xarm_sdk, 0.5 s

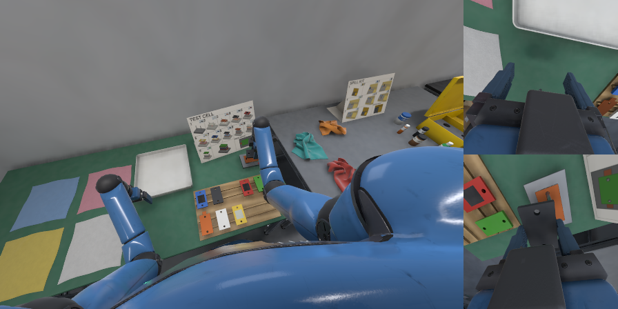R 567 -309 930, -1 1 -100, 98 -21 -1, 56. L 465 336 907, 0 0 -100, -1 -100 0, 94. Base. Head -17 54. Camera 100 -22 1657, 55 -17 -81, -30 -95 0
right.set_servo_cartesian([567.5, -308.7, 930.5, -179.5, -0.2, 77.9])
right.set_gripper_position(503)
left.set_servo_cartesian([464.6, 336.3, 907.3, -180.0, -0.1, -0.6])
left.set_gripper_position(850)
base.move(0.0, 0.0, 0.0)
head.move(-17.3, 54.5)

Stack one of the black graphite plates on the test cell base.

right.set_servo_cartesian([596.4, -310.0, 922.3, -180.1, -0.1, 86.0])
right.set_gripper_position(477)
left.set_servo_cartesian([464.4, 336.4, 907.3, -180.0, -0.1, -0.6])
base.move(0.0, 0.1, 0.0)
